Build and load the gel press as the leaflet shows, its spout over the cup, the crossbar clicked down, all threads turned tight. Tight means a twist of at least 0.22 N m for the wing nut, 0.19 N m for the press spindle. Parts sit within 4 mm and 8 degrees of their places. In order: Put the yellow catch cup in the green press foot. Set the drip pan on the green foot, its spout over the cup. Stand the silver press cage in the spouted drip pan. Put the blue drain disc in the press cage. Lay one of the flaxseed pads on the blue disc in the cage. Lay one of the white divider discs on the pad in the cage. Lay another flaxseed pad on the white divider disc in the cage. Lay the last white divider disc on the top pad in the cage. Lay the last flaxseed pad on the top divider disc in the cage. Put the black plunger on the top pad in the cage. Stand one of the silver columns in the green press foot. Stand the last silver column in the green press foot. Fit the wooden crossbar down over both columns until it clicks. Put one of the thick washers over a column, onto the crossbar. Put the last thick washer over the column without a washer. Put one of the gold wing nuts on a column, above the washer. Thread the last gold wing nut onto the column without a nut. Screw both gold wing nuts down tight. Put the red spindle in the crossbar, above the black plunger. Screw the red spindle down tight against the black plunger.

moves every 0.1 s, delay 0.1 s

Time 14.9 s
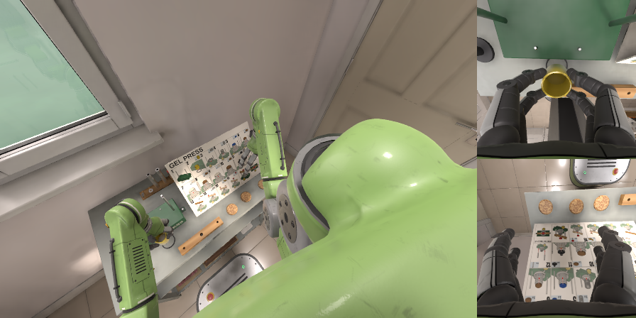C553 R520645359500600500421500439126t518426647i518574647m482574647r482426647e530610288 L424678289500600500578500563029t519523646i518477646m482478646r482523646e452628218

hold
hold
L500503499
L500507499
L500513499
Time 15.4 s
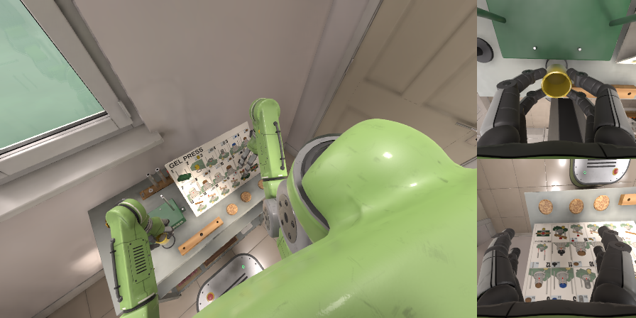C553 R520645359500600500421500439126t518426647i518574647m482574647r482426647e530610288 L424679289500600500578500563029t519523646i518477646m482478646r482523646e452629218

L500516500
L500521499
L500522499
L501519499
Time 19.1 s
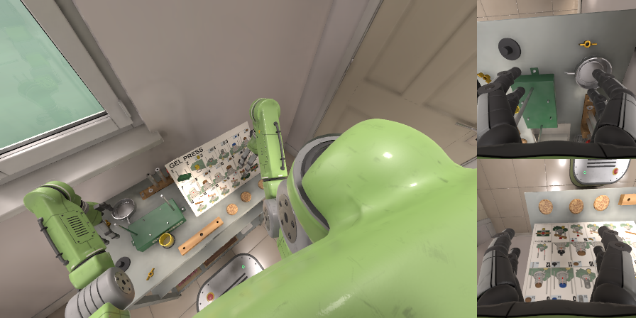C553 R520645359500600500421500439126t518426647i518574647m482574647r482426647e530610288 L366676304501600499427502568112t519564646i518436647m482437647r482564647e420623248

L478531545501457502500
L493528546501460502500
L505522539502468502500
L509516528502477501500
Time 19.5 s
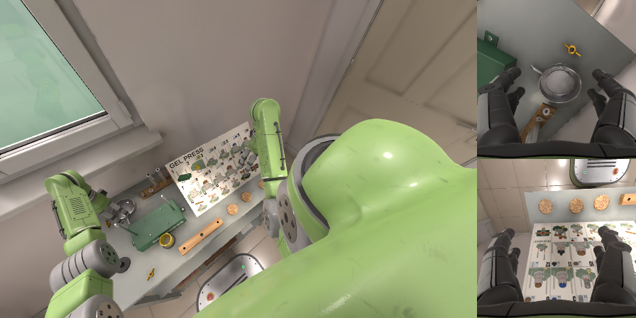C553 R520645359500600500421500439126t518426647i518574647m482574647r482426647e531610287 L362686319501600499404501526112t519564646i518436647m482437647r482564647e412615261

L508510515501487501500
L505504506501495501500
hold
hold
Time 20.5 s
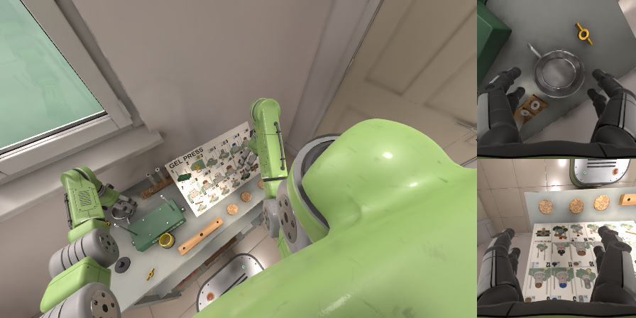C553 R520645359500600500421500439126t518426647i518574647m482574647r482426647e530610287 L364688324500600500401500515112t519564646i518436647m482437647r482564647e412613264

hold
L498503500
L496507501
L497512501
L500515500
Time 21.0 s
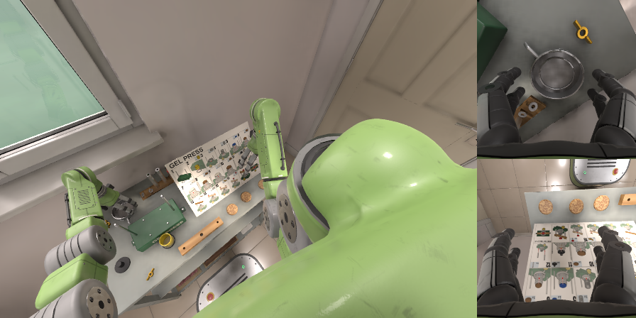C553 R520645359500600500421500439126t518426647i518574647m482574647r482426647e530610287 L363691324500600500401500515112t519564646i518436647m482437647r482564647e410610266

L501513499
L501509499
L501504499
hold
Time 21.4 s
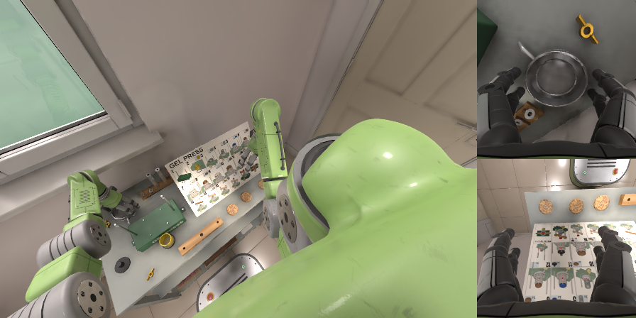C553 R520645359500600500421500439126t518426647i518574647m482574647r482426647e530610287 L363696324500600500401500515112t519564646i518436647m482437647r482564647e409606268

L501499498
hold
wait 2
L501498498
L502498497
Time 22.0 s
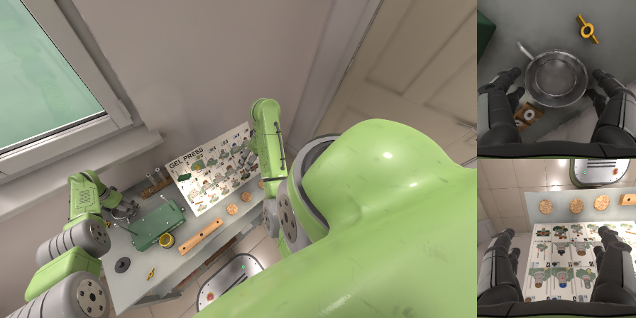C553 R520645359500600500421500439126t518426647i518574647m482574647r482426647e530610287 L363696324500600500401500515112t519564646i518436647m482437647r482564647e409607268

hold
hold
L500498499
hold
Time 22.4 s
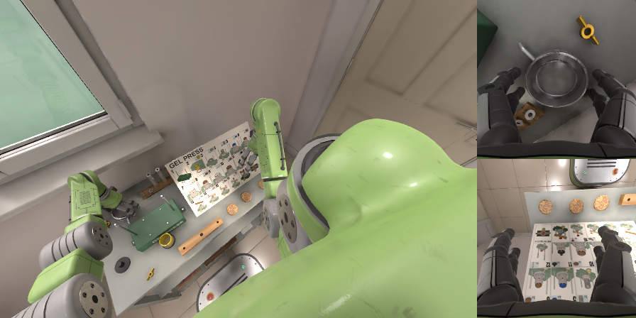C553 R520645359500600500421500439126t518426647i518574647m482574647r482426647e530610287 L363696324500600500401500515112t519564646i518436647m482437647r482564647e409608267

Lt500493500i500505500m500506500r500494500
L501500499t500487500i500511500m500511500r500489500
Lt500488500i500511500m500512500r500488500
L501501499t500492500i500511500m500510500r500489500
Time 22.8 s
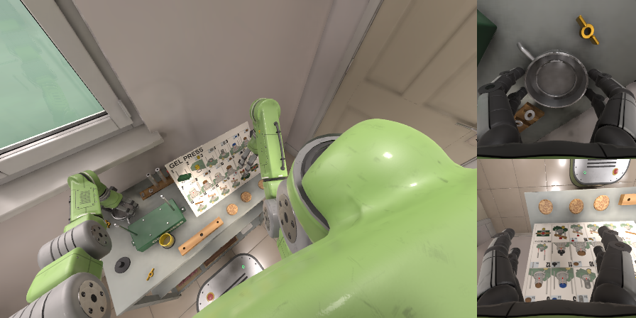C553 R520645359500600500421500439126t518426647i518574647m482574647r482426647e530610287 L363696324500600500401500515092t519553646i518445647m482445646r482554646e409607268

Lt500504501i500499500m500499500r500495500
Lt500503501i500506501m500507501r500494501
Lt500494501i500517500m500518500r500484500
Lt500485501i500528499m500529499r500472499
Lt500485500i500528498m500529498r500470498
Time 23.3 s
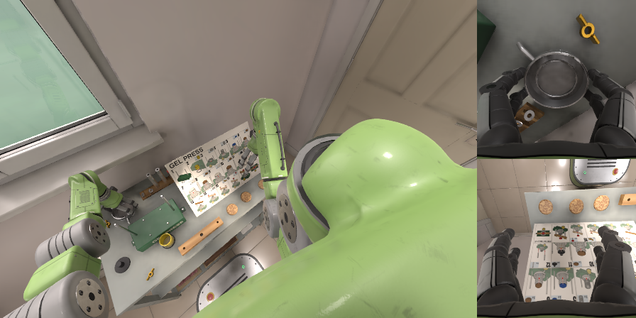C553 R520645359500600500421500439126t518426647i518574647m482574647r482426647e530610287 L363697324500600500401500515091t519555647i518448647m482448647r482554646e408606268

L501494498m500527498
L502483498r500469498
L507470496
L518459492
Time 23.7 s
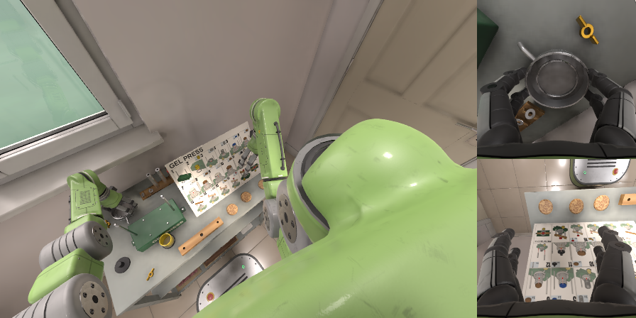C553 R520645359500600500421500439126t518426647i518574647m482574647r482426647e530610287 L363692324500600500401500515089t519554647i518449647m482449647r482553646e412612265

L531459486
L541463484500499500500
L546469482
L547472482499499499500
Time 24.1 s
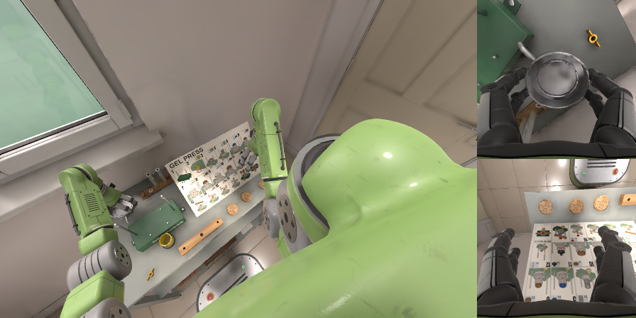C553 R520645359500600500421500439126t518426647i518574647m482574647r482426647e530610287 L376677319499600501401499514089t519554647i518449647m482449647r482553646e424623255

L548478482499499499500
L550486481499499499500
L550498480499499499500
L548511481499499499500
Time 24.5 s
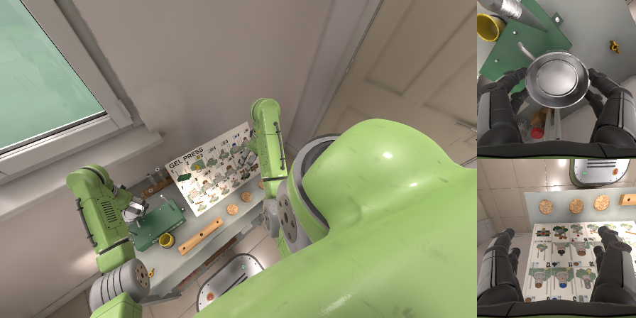C553 R520645359500600500421500439126t518426647i518574647m482574647r482426647e530610287 L396669312499600501401499513089t519554647i518449647m482449647r482553646e435629245

L538521485499499499500
L525526490
L513522494
L505511498
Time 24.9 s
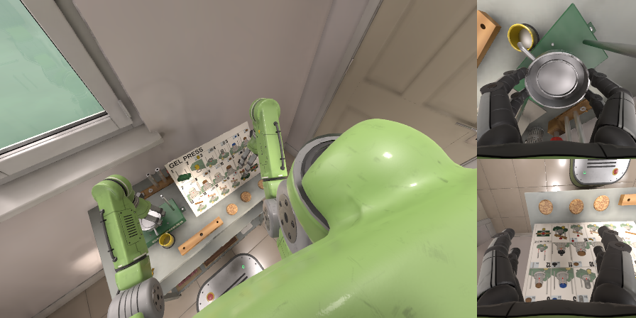C553 R520645359500600500421500439126t518426647i518574647m482574647r482426647e530610288 L410679306500600500401500512089t519554647i518449647m482449647r482553646e442635239

L501502499
hold
hold
hold
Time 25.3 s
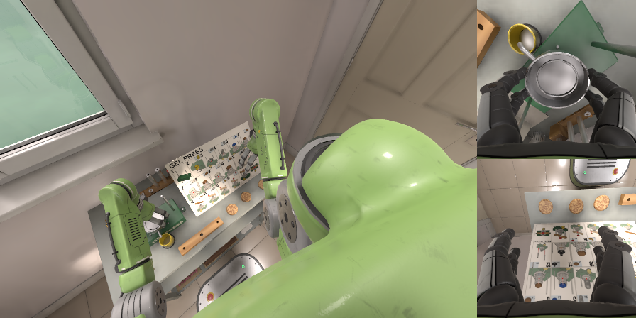C553 R520645359500600500421500439126t518426647i518574647m482574647r482426647e530610287 L410680306500600500401500512089t519554647i518449647m482449647r482553646e442635238

hold
L499500500
hold
hold
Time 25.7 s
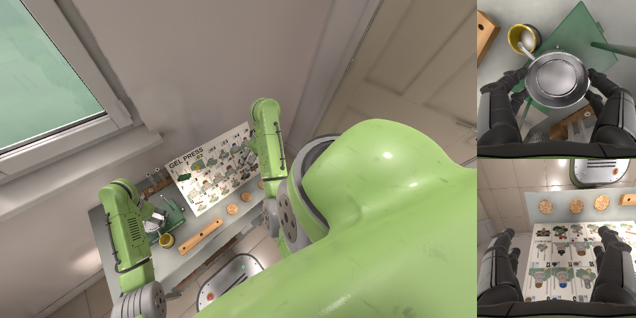C553 R520645359500600500421500439126t518426647i518574647m482574647r482426647e530610288 L410680307500600500401500512089t519554647i518449647m482449647r482553646e442635238

hold
L501501499500499500500
L502504499500498500500
L502507500
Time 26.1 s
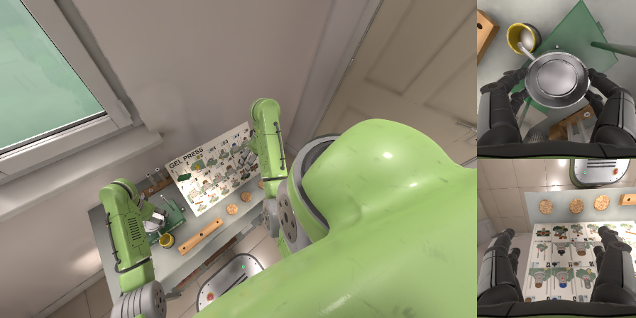C553 R520645359500600500421500439126t518426647i518574647m482574647r482426647e530610288 L410681307500600500400500510089t519554647i518449647m482449647r482553646e442635238

L501508499
L500507499
L500505499
L500502499
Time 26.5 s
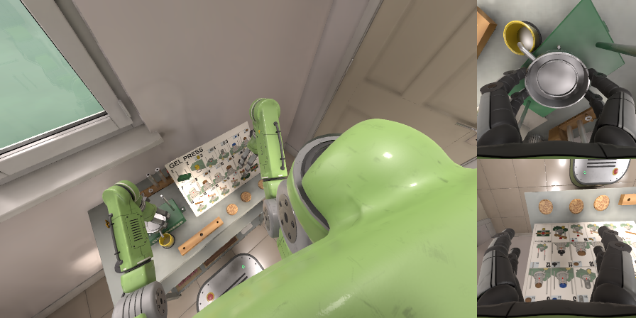C553 R520645359500600500421500439126t518426647i518574647m482574647r482426647e530610287 L410684307500600500400500510089t519554647i518449647m482449647r482553646e442636238

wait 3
Lt499489501i500520500m500520500r500477500
L500499499t500496500i500507500m500507500r500492500
Lt500501500i500499500m500499500r500501500
L500498499t500501500i500499500m500499500r500501500
Lt500502500i500498500m500498500r500502500
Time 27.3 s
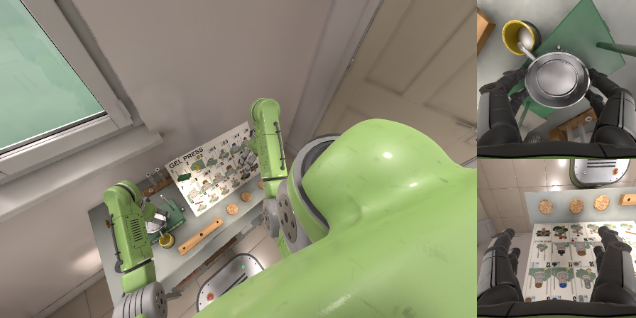C553 R520645359500600500421500439126t518426647i518574647m482574647r482426647e530610288 L410684307500600500400500510093t519556647i518447647m482447647r482555646e442636238

Lt500502500i500498500m500498500r500502500
Lt500505500i500494500m500494500r500505500
Lt500506499i500493500m500492500r500506500
Li500494500
Lt499502500
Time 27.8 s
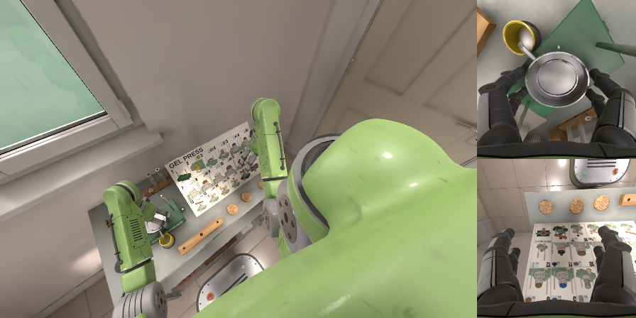C553 R520645359500600500421500439126t518426647i518574647m482574647r482426647e530610288 L410684307500600500400500510106t519562646i518440647m482439647r482561646e442636238

L500493499
L500482499
L499468498t500499500
L496456496
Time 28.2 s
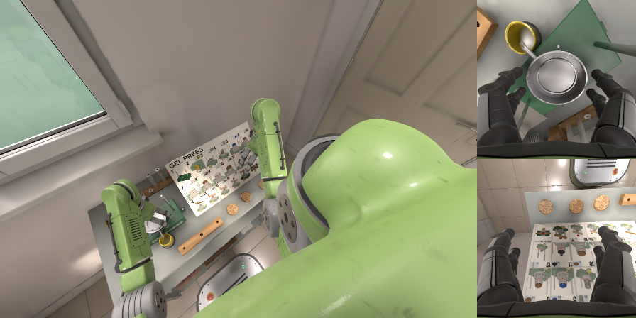C553 R520645359500600500421500439126t518426647i518574647m482574647r482426647e530610288 L410679307500600500400500510108t518563647i518439647m482438647r482562646e442634239

L487452492
L476454487
L468458483
L465460481
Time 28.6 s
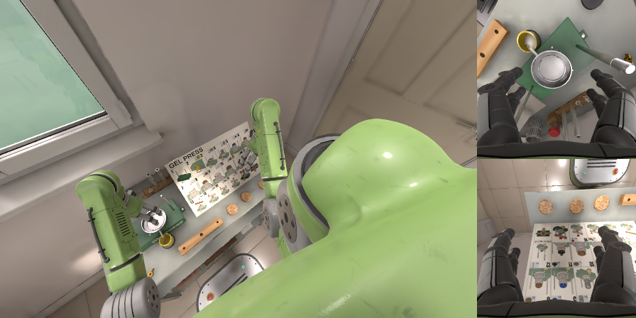C553 R520645359500600500421500439126t518426647i518574647m482574647r482426647e530610288 L403660303500600501400500510107t518562647i518439647m482438647r482562646e438624240

L464463480
L462465479
L459473477
L455483475
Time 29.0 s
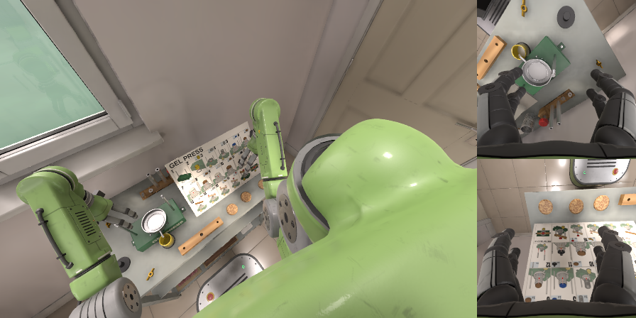C553 R520645359500600500421500439126t518426647i518574647m482574647r482426647e530610288 L388646295501600500400501510107t518562647i518439647m482438647r482562646e432610239

L453496474
L452506474
L453513475
L453515475
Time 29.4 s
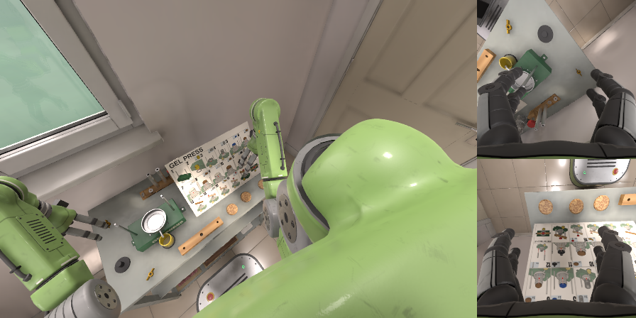C553 R520645359500600500421500439126t518426647i518574647m482574647r482426647e530610288 L369645285501600500400501510107t518562647i518439647m482438647r482562646e422609238

L459513478
L468510482
L481506488
L492502494
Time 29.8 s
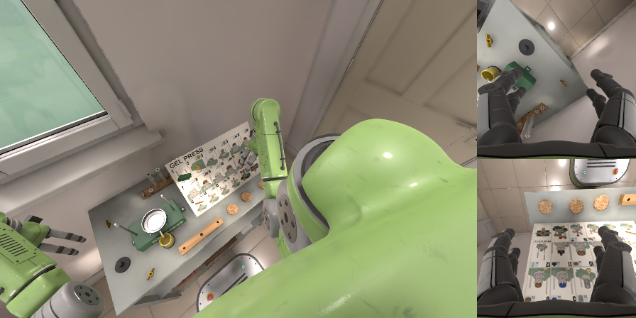C553 R520645359500600500421500439126t518426647i518574647m482574647r482426647e530610288 L353651276501600500400501510107t518562647i518439647m482438647r482562646e415611237

hold
hold
hold
hold
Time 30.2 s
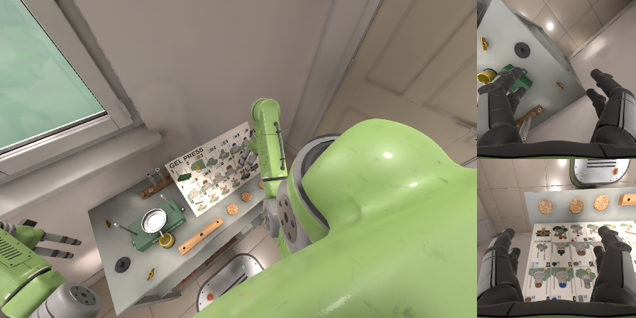C553 R520645359500600500421500439126t518426647i518574647m482574647r482426647e530610288 L352651276500600500400500510107t518562647i518439647m482438647r482562646e414611237

L501500500
hold
L501500500
hold
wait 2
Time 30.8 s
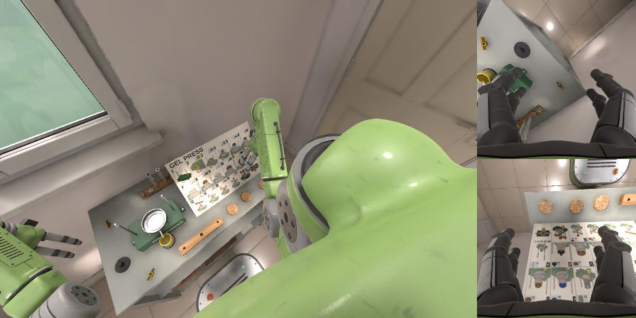C553 R520645359500600500421500439126t518426647i518574647m482574647r482426647e530610288 L352651276500600500400500510107t518562647i518439647m482438647r482562646e415612237

R501496499 L501496499
R501490499e500490501 L501489499e500491500
R501483499e500483501 L501482499e500483501
R501479499e500480501 L501479499e499480501
R501483499e500483501 L501483499e500483500
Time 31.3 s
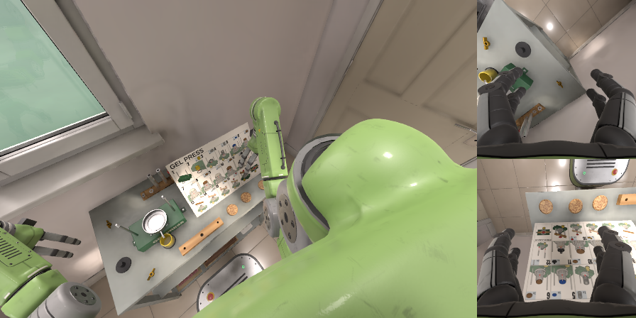C553 R520644359500600500421500439126t518426647i518574647m482574647r482426647e530608287 L352650276500600500400500510107t518562647i518439647m482438647r482562646e415610237

R501491499e500491501 Le500490500
hold
L501500500
hold
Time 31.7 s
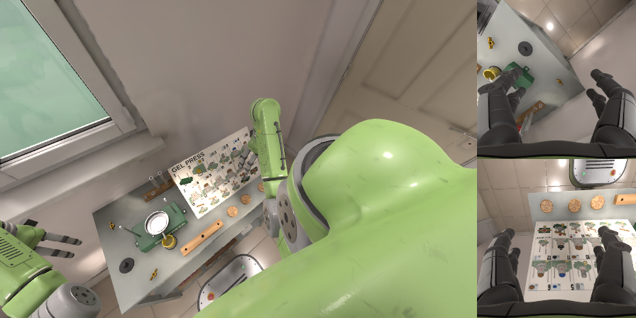C553 R520645359500600500421500439126t518426647i518574647m482574647r482426647e530610288 L352651276500600500400500510107t518562647i518439647m482438647r482562646e415611237

hold
R491497502500502500500t500502500i500498500m500498500r500502500
R480494506500505500500t500508500i500492500m500492500r500508500
R466491511501509500500t500512500i500488500m500488500r500512500
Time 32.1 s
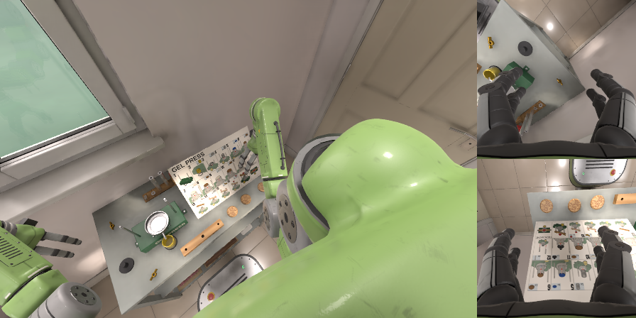C553 R518644359500600500420500440126t518428647i518572647m482572647r482428647e529609290 L352650276500600500400500510107t518562647i518439647m482438647r482562646e415611237

R456488514501512500500t500511500i500489500m500489500r500511500
R450486515500514501500t500508500i500489500m500489500r500511500
R448484514500514501500t500506500i500489500m500489500r500511500
R448485514500514501500t500505500i500489500m500489500r500511500
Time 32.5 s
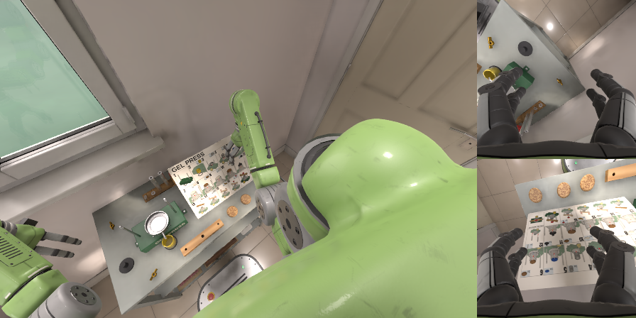C553 R497639366501600500410500457098t518442647i518556647m482556647r482444647e522604299 L352651276500600500400500510107t518562647i518439647m482438647r482562646e415611237

R448487515500514501500t500505500i500489500m500489500r500511500
R448491515500514501500t500507500i500491500m500491500r500509500
R447495516501514501500t500508500i500496500m500496500r500504500e470491525
R447499516501514501500t500509500i500497500m500497500r500503500e469490524
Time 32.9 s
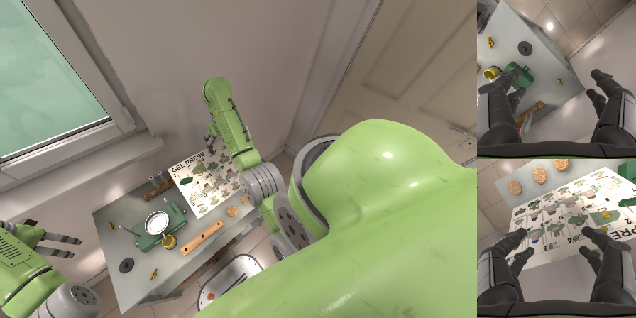C553 R478635371501600499404501473081t518449647i518545647m482545647r482455647e511599310 L352651276500600500400500510107t518562647i518439647m482438647r482562646e415611237

R446499516501515501500t500500499i500495500m500495500r500505500e468488523
R447500516501515501500t500511499i500476496m500476496r500524496e466491524 Le499499501
R448501516501514501500t500501500i500499500m500499500r500501500
R451512515501513501500t500506500i500498500m500498500r500502500
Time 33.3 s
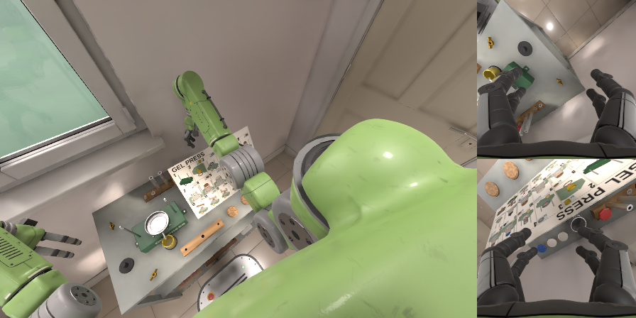C553 R453635379502600499400501496057t518459646i518531646m482531646r482469646e497593320 L352650276500600500400500510107t518562647i518439647m482438647r482562646e415610237

R456523513502512502500t500498500i500512501m500512501r500488501
R468538509502509502500 L501499499
R480547506501506502500
R492553503
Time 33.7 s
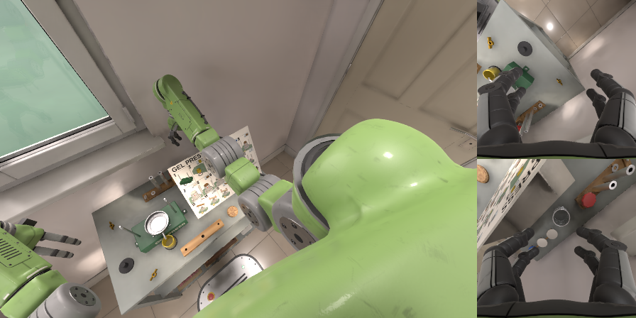C553 R440646383501600499400501508068t518457646i518542647m482542647r482458647e488598325 L353650276500600500400500510107t518562647i518439647m482438647r482562646e416610236

R499555501
R502557500
R503555499501500501500
R502546499e500507501
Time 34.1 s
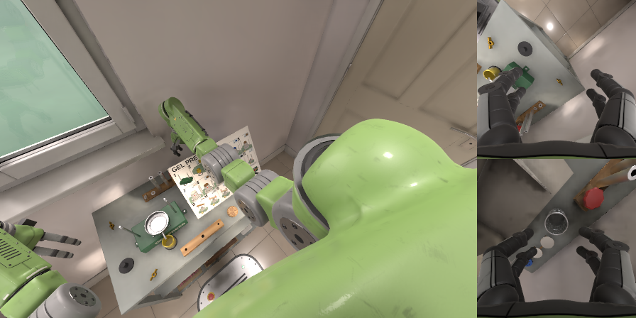C553 R438669383501600499400501510070t518457646i518543647m482543647r482457647e488606325 L352650276500600500400500510107t518562647i518439647m482438647r482562646e415610237

R502535500
R502520500
hold
R502500499
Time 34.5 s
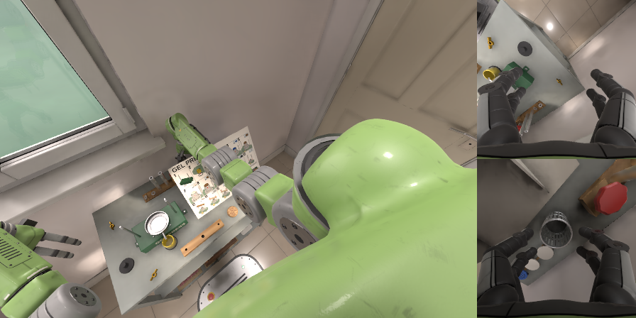C553 R438682383500600499400500510070t518457646i518543647m482543647r482457647e488608325 L352651276500600500400500510107t518562647i518439647m482438647r482562646e416610236

hold
hold
hold
R502499499
R503498499
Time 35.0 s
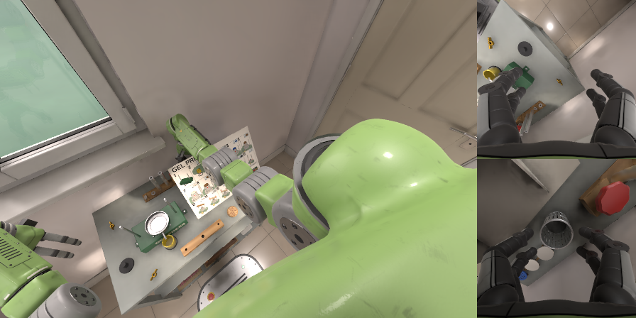C553 R438682383500600500400500510070t518457646i518543647m482543647r482457647e488608325 L352651276500600500400500510107t518562647i518439647m482438647r482562646e415610237

hold
hold
hold
R501504499
R500510499
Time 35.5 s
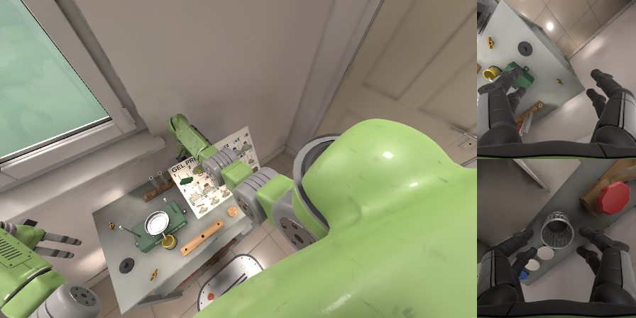C553 R438682383500600500400500510070t518457646i518543647m482543647r482457647e488608325 L352651276500600500400500510107t518562647i518439647m482438647r482562646e415610237

R500515499
R501517499
R501515499
R502511499
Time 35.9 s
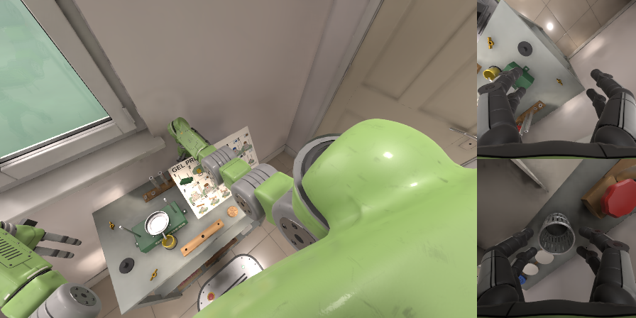C553 R438689383500600499400500510070t518457646i518543647m482543647r482457647e487607326 L352651276500600500400500510107t518562647i518439647m482438647r482562646e415610237

R502505499
hold
hold
Rt500503500i500497500m500497500r500503500
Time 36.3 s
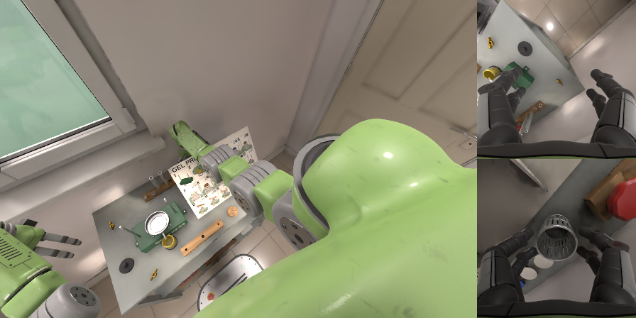C553 R438691384500600500400500510070t518457646i518543647m482543647r482457647e487607327 L352651276500600500400500510107t518562647i518439647m482438647r482562646e415610237

Rt500509500i500492500m500492500r500508500
R501500499t500512500i500488500m500488500r500512500
R501501499t500508500i500493500m500493500r500507500
Rt500504499i500493499m500493499r500507499
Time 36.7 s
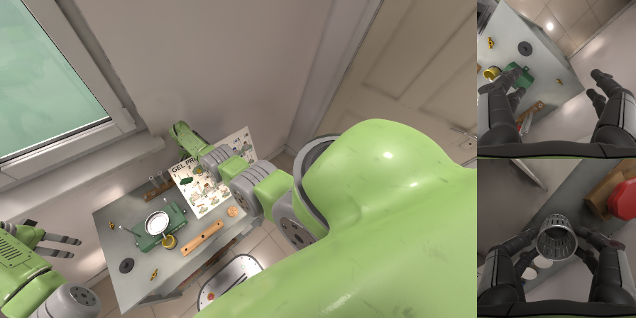C553 R438691384500600500400500510053t518466647i518535647m482535647r482465647e486606327 L352651276500600500400500510107t518562647i518439647m482438647r482562646e415610237

Rt500510498i500484497m500485497r500515497
Rt500516496i500475494m500476494r500524494
R502499498t500517496i500475493m500476493r500524493
Rt500516496m500477494
Rr500523494
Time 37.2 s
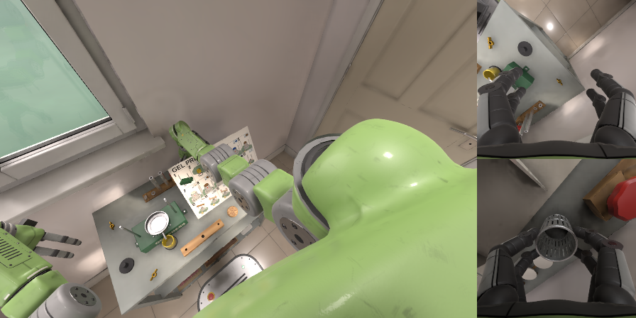C553 R438691384500600500400500510050t519467646i518533646m482532646r482467646e487606327 L352651276500600500400500510107t518562647i518439647m482438647r482562646e415610237

Ri500477494
hold
hold
R502499498
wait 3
